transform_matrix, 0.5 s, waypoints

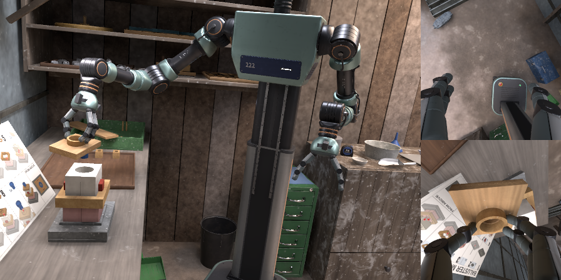R 577 -493 1049, 40 5 -91, -11 99 0, 45, tips 0 -32 145, 12 33 147, -12 28 147. L 271 250 976, 30 0 -95, 0 -100 0, 126, tips 0 75 145, 12 -74 147, -12 -74 147. Base. Camera 1428 316 1377, -90 -36 -26, -39 91 10
right matrix: -0.909 -0.113 0.401 0.577 -0.103 0.994 0.047 -0.493 -0.403 0.001 -0.915 1.049; gripper: 0.045; thumb: 0.000 -0.032 0.145; index: 0.012 0.033 0.147; middle: -0.012 0.028 0.147
left matrix: 0.955 0.001 0.298 0.271 0.000 -1.000 0.003 0.250 0.298 -0.002 -0.955 0.976; gripper: 0.126; thumb: 0.000 0.075 0.145; index: 0.012 -0.074 0.147; middle: -0.012 -0.074 0.147
base: 0.000 0.000 0.000

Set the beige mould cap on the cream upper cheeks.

right matrix: -0.812 -0.459 0.361 0.650 -0.420 0.888 0.186 -0.398 -0.406 -0.001 -0.914 1.052; gripper: 0.030; thumb: 0.000 -0.009 0.138; index: 0.012 0.015 0.143; middle: -0.012 0.008 0.141
left matrix: 0.955 0.001 0.297 0.271 0.000 -1.000 0.001 0.250 0.297 -0.001 -0.955 0.976
